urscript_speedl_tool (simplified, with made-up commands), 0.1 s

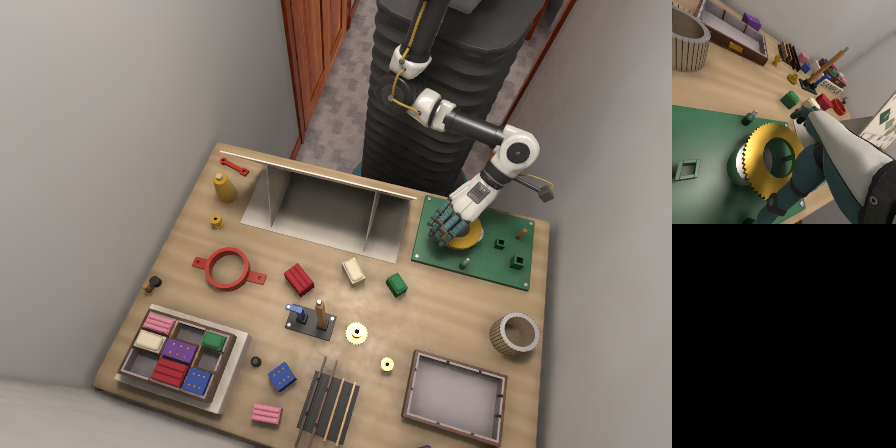R 297 876 426, -8 100 0, -75 -6 -66, 96, tips 15 -31 111, 21 124 112, 4 125 113, -13 126 109, -29 121 88. Base. Camera 953, 0 90 44, 100 1 0

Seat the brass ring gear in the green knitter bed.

speedl(in_tool([0.004, 0.000, 0.067, 0.00, 0.00, 0.00]), a=5)
rq_move(0)
set_thumb([0.000, 0.000, 0.000])
set_index([0.000, 0.000, 0.000])
set_middle([0.000, 0.000, 0.000])
set_ring([0.000, 0.000, 0.000])
set_little([0.000, 0.000, 0.000])
set_base([0.000, 0.000, 0.00])
